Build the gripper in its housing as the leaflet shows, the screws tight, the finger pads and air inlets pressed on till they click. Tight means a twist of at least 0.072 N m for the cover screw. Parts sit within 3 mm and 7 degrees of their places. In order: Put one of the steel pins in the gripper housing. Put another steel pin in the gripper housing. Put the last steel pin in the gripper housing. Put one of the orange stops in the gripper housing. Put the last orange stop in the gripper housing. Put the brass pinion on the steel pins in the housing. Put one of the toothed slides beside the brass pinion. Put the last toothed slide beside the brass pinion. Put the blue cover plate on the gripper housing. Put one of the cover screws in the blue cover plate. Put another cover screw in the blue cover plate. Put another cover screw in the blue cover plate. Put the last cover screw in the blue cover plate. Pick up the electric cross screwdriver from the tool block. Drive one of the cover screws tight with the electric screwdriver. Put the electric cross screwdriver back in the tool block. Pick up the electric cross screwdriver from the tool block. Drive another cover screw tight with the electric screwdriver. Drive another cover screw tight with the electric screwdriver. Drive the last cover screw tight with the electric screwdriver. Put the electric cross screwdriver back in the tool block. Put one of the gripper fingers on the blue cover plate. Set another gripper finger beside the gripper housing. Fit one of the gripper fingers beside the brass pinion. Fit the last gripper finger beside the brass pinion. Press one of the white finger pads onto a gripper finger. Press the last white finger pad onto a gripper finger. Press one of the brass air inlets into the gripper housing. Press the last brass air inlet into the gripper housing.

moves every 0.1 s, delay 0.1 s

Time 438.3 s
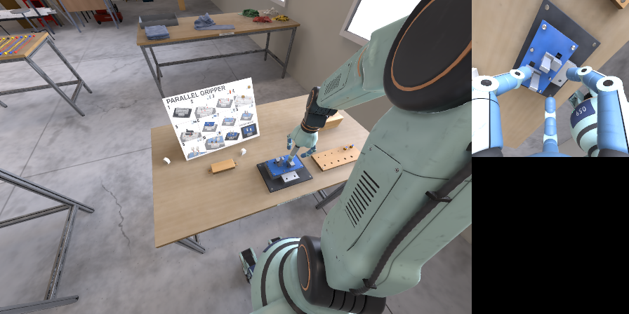C554 R560632348498600499539500408054t500463647i530517646m470517647e548512284

R468501515500467500500
R464503516500464500500
R463505515500463500500
R463506516501462500500
R463508516501462501500
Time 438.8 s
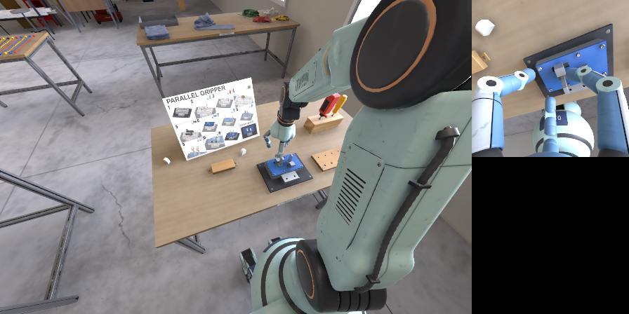C554 R540633357500600498591499458051t500467647i529517646m471517647e542516291

R462509516501461501500
R463510516501462500500
R463511516501462500500
R463514516501462501500
R464517515500463501500
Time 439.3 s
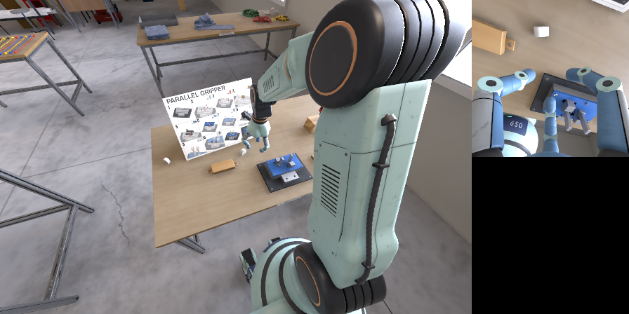C554 R519639366501600500595499531051t500467647i529517646m471517647e534522301

R468522514500467501500
R473524511501473501500
R484521506501484501500
R495516502501494501500
R500509501
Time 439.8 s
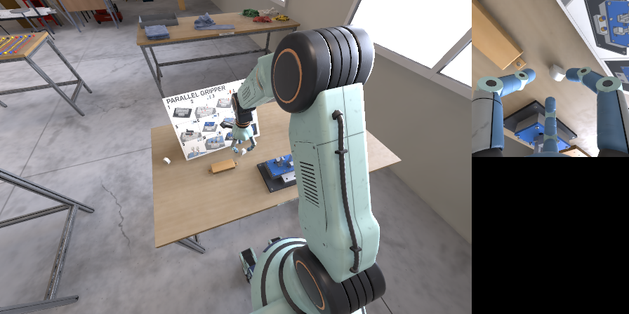C554 R507650371501600500575499567051t500467647i529517646m471517647e528530309

hold
R500500500500500500500
hold
Rt500505500i496498500m504497500
R501503502
R503508504499499500500i496498500m504498500
R502514503t500504499i495497499m505497499
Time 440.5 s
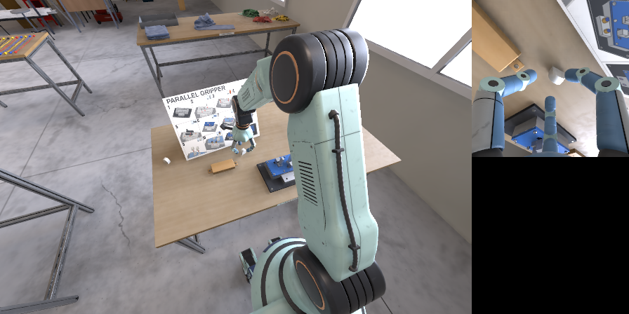C554 R508652372500600500574500567043t500471647i526515646m474515647e528532311

R500517501t500510496i487493495m513493495
R500515499t500499500i499500500m501500500
R500512499t500497501
R500506500
R500502500
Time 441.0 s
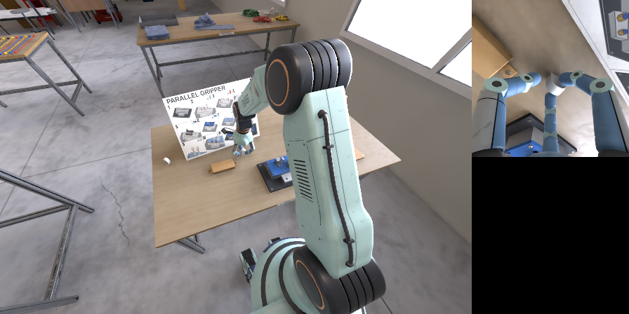C554 R508659372500600499574500567034t500474646i521512645m479512645e527535314

hold
hold
Rt500510501i489493502m511493502
hold
Rt500509500i488493500m513493500
Ri491495498m509495498
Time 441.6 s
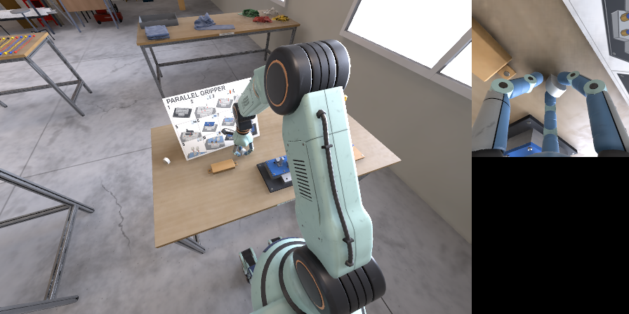C554 R508660372500600499574500567019t500482647i515508648m485508649e527536314

Ri491495497m509495497
Ri486494495m511495496
hold
Ri487497496m511498496
Ri488499496m511499496
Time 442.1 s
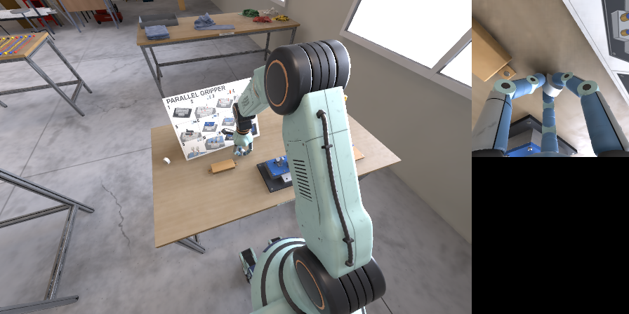C554 R508660372500600499574500567014t500483647i513504648m486504649e527536314

hold
hold
R500495500
R501487499500499500500
R505476496500496499500
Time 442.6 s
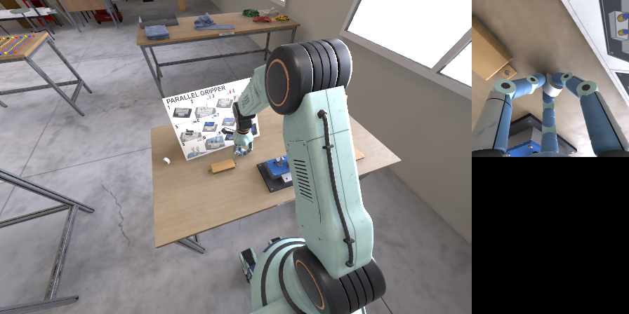C554 R508657372500600499573500568014t500483647i513504649m485505649e527534313

R512467492500490497500
R524462484500481494500
R535460477500473492500
R542464471500467490500
R547469468502464488500
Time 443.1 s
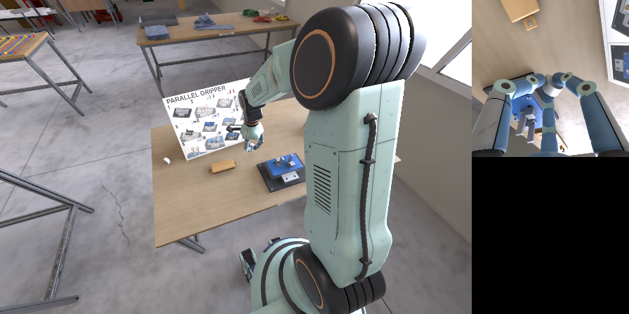C554 R521639364510600502547494588014t500483647i513504649m485505649e532523301

R549474467504462488500
R549479467505462488500
R543486470505467490500
R534493476505474493500
R521501486503484495500
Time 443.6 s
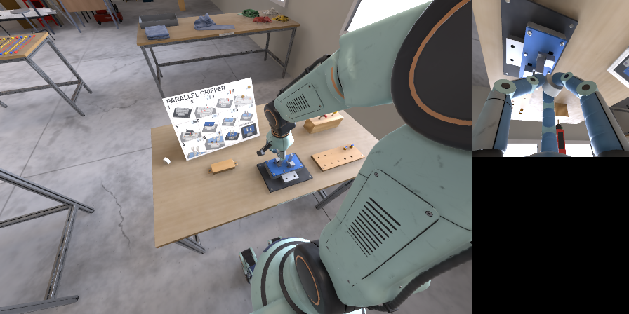C554 R547627346521595524476482595014t500483647i513504649m485505649e543508270

R510505493501493497500
R503505498
hold
hold
hold
R499503500500499500500
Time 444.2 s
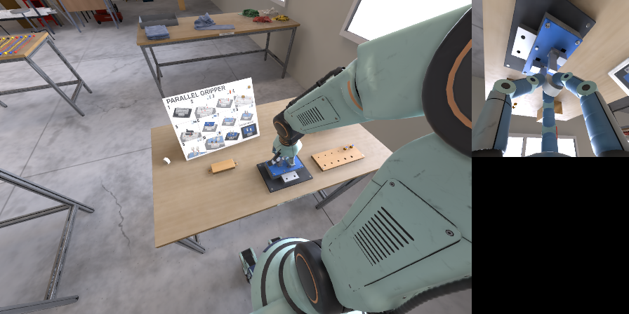C554 R550629344522594526469481593014t500483647i513504649m485505649e543508268

R499507500
R500508500
R500507500500500501500
R500506500
R500505500
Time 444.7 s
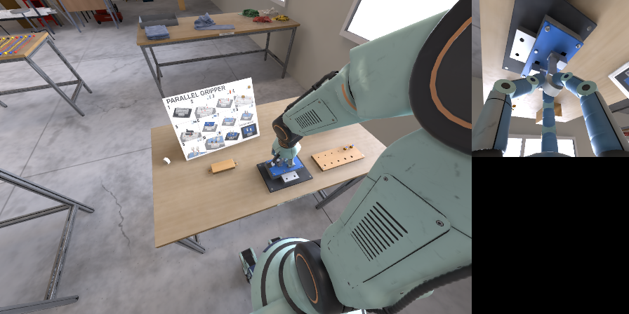C554 R549632345521594526469481593014t500483647i513504649m485505649e543508271

R500504500
hold
R501501502
R502500504499500500500
R502500503497499502500
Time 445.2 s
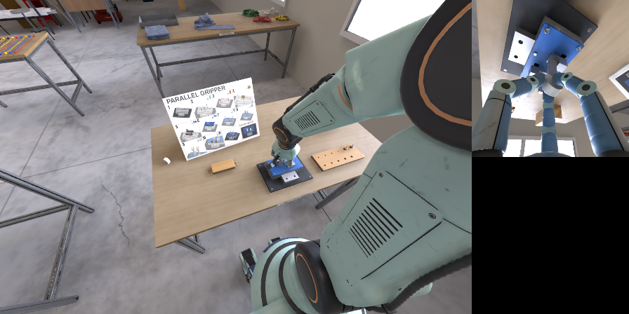C554 R550634345521594526469481593014t500483647i513504649m485505649e543509273

R501500503496499504500
R502500503493499505500
R503500503490499507500
R503501503489499509500
R502502504489499509500
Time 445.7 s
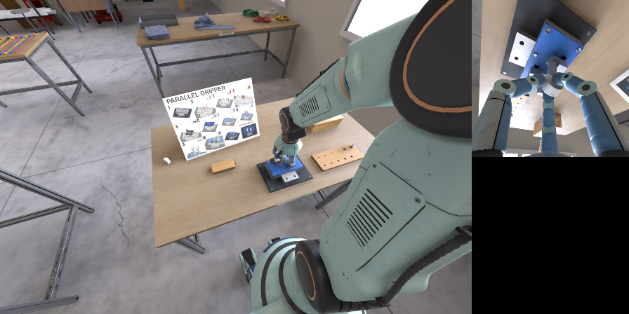C554 R551634346513598515468489594014t500483647i513504649m485505649e543510277

R501502504490499508500
R501502503492499507500
R501502500495500504500
R500502497
R500501498500500500500
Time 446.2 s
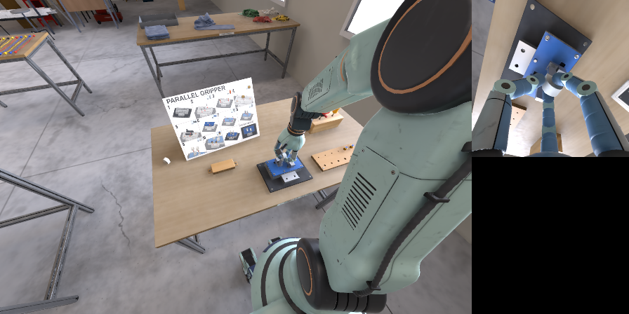C554 R551635347499600499468500595014t500483647i513504649m485504649e545513284

R500500499
hold
hold
R500503501t500505500i494500498m507500498
R501505502
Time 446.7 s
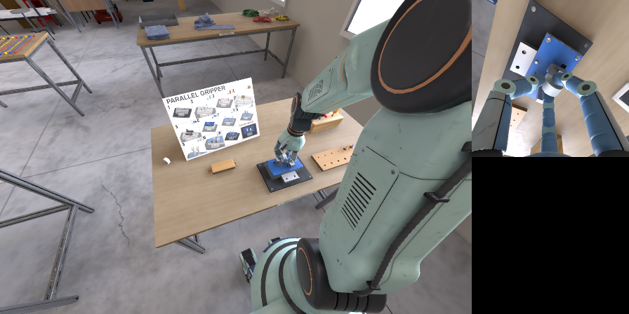C554 R551636346499600499468500595014t500483647i513504649m485505649e546513285

R501506501t500501499i493499497
R501506500t500514492i474487483m526488483
R500507500t500528481i459479463m541479463
R500508500t500537471i452476445m548476445
R500508501i453478447m548477448
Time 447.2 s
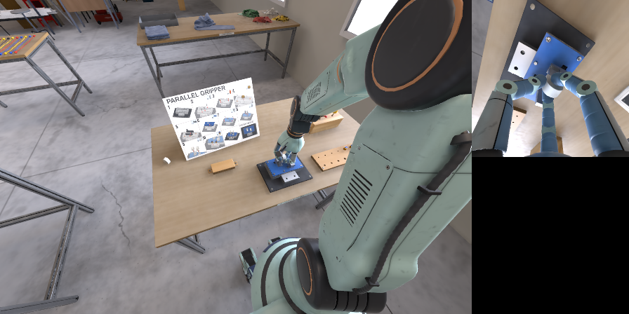C554 R551638347499600499468500595010t500486645i512502647m487503647e546514287

R500509501t500535473i453478448m547478449
R499508502i454480450
Rt500529478m547482451
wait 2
R499508503
R499510503
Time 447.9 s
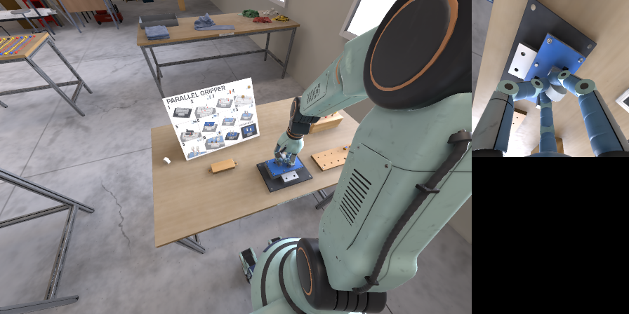C554 R551639347499600499468500595006t500491642i512498646m487499646e546514288

hold
hold
hold
R499506503
R499501504
R499498503
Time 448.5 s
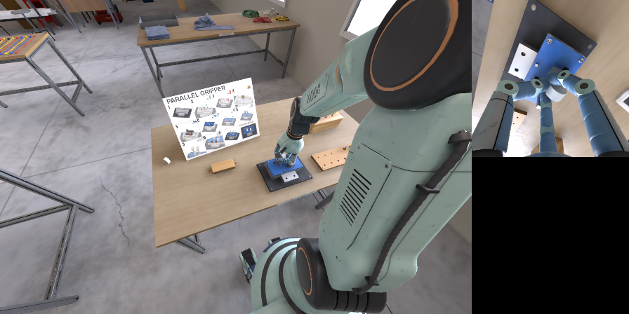C554 R551639347499600499468500595006t500492642i512497646m487499646e546514287

R499496502
R499497501
hold
R500498500t500527479i453482449m547481449
hold
Rt500521485i461483465m539483465
R500500500t500508496i484494491m516493491
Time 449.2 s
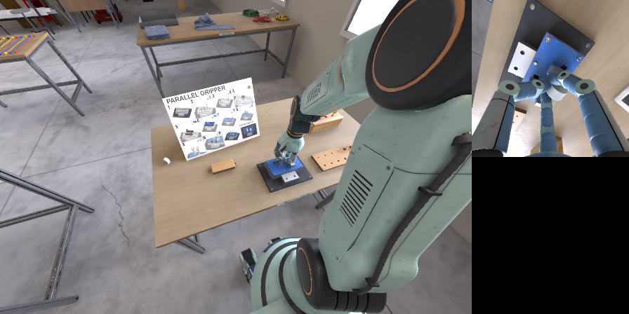C554 R551638347499600499468500595005t500493642i512498646m487500646e546513286

R500502500t500499500i501500500m499500500
Rt500497500i502502500m498502500
R500502501t500496500i504503500m497503500
Rt500482502i515513499m487512499
Rt500477503i516515499m486514499
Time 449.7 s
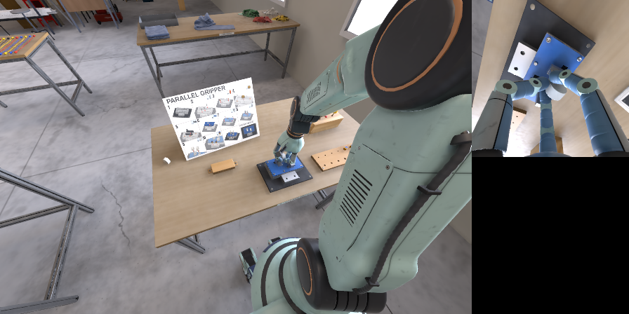C554 R551638347499600499468500595013t500488643i516500646m484501647e546514287

R500500500t500479503i509513500m492511500
R500499500t500494502i502506501m498506501
R500493500t500503501i497502501m502502501
R500486500
R500478499
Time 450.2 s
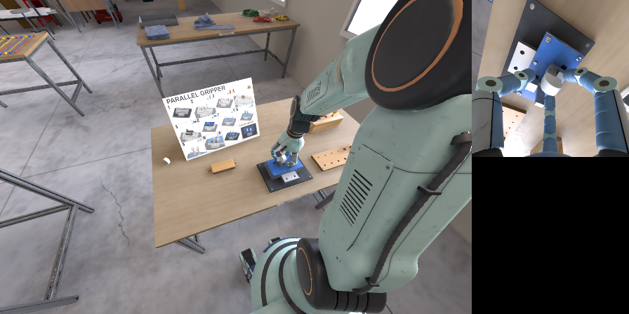C554 R551636347499600499468500595043t500470647i525514647m475514647e546513285

R499473500
R497476500500499500500
R492483501
R479491502500496500500
R464497503500493500500
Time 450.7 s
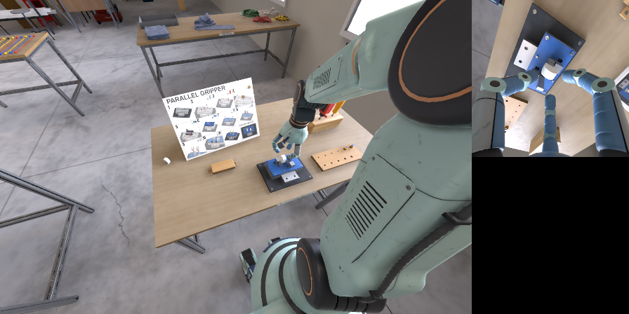C554 R549625347499600500467500595040t500472646i524514647m475514647e545510278

R450499504500491500500
R440500505500490500500
R436501505500489501500
R436501504499489501500
R435502504500489501500
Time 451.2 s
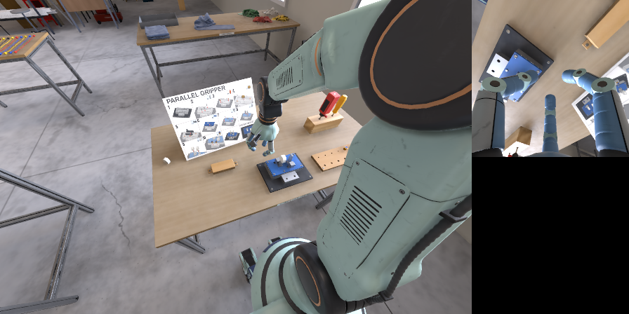C554 R522624350500600500452500588040t500472646i524514647m475514647e539512281

R435503505500489501500
R434503505500489501500
R435504505500489501500
R435505505500488501500
R435505505500488501500
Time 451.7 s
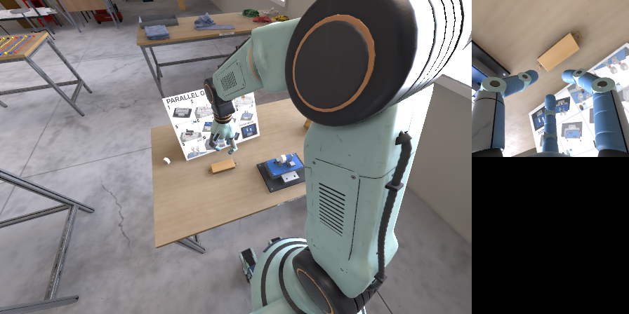C554 R486626352501600499435501576040t500472646i524514647m475514647e526518290

R435506505500489501500
R436507505500489501500
R435509505501489501500
R436510505501489502500
R436512505500489502500
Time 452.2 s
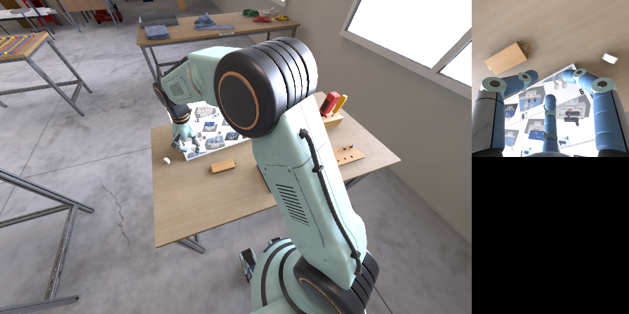C554 R447629356501600500419501558040t500472646i524514647m475514647e502536300

R438515505500489501500
R444521505501490501500
R452526504501491501500
R471531503
R488534502500498501500
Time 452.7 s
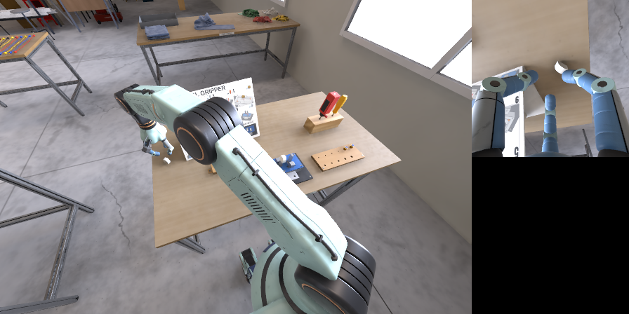C554 R417640358501600500409501542040t500472646i524514647m475514647e483562305

R497528502
R500520501
R500510500
hold
hold
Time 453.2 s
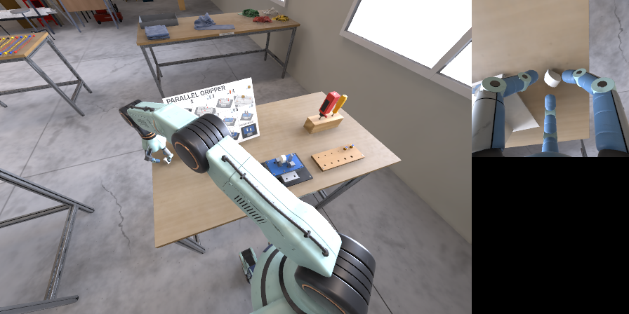C554 R416651359500600500409500542040t500472646i524514647m475514647e481567307

hold
R502503504
R503506507
R502513506
R500518502
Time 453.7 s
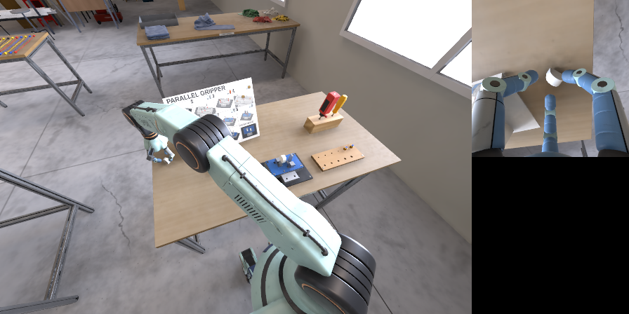C554 R416654361500600500409500542040t500472646i524514647m475514647e481569308

R500518500
R500513500
R500507500
R500502500
hold
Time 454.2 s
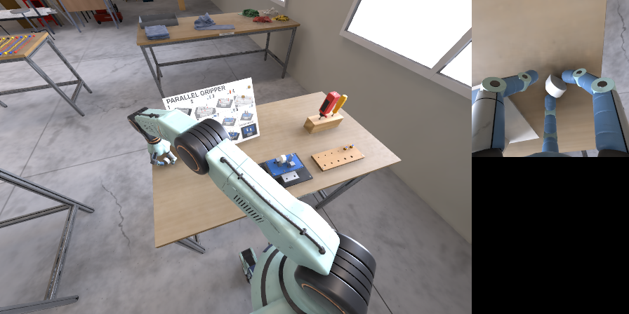C554 R416660361500600500409500542040t500472646i524514647m475514647e481572308

hold
Rt500510500i491495500m508495500
Rt500511500i488493501m512493501
Ri488493500m512493500
Ri490494499m511494499
Ri493496498m508496498
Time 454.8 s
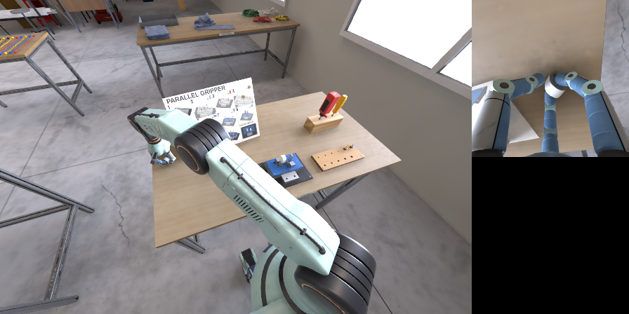C554 R416660361500600500409500542017t500482646i514507648m485508648e481572308

Ri488495497m513494497
Ri484495495m517493494
Ri480495493m518494493
Ri476496489
Ri473498486
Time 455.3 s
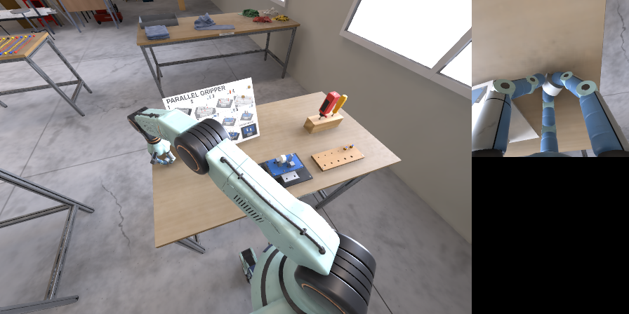C554 R416660361500600500409500542014t500482647i513503649m486503649e481571308

Ri472501486
hold
R500500500
R500496500
R500488500
